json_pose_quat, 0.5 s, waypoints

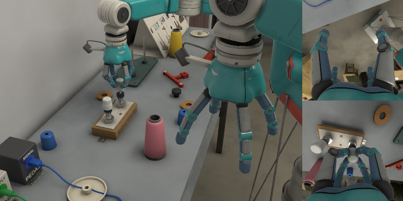R 595 -193 119, 0 -1 -100, -88 -47 1, 22, tips 0 -17 123, 18 0 122, 0 18 123, -18 0 122. L 444 304 284, 0 0 -100, 0 -100 0, 126, tips 0 73 123, 73 0 123, 0 -73 123, -73 0 123. Base. Camera 612 698 599, -11 -84 -52, -99 13 -1
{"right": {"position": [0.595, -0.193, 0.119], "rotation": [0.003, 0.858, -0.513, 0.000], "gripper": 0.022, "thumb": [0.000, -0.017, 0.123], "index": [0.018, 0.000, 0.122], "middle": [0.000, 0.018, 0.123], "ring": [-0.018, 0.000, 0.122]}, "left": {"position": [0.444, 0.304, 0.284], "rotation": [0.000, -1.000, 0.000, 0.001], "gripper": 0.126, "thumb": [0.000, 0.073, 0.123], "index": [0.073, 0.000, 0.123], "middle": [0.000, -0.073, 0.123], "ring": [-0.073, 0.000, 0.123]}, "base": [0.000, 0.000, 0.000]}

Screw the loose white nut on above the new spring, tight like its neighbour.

{"right": {"position": [0.596, -0.191, 0.115], "rotation": [0.003, 0.858, -0.514, 0.000], "gripper": 0.007, "thumb": [0.000, -0.010, 0.120], "index": [0.010, 0.000, 0.118], "middle": [0.000, 0.008, 0.119], "ring": [-0.010, 0.000, 0.118]}, "left": {"position": [0.445, 0.304, 0.283]}}
